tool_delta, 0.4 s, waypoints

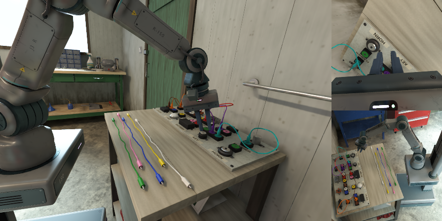R 152 205 473, 32 95 2, -92 31 26, 18. Base. Camera 318, 2 31 95, 100 -7 0

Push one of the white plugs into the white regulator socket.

R552524500501537461500 B500500500
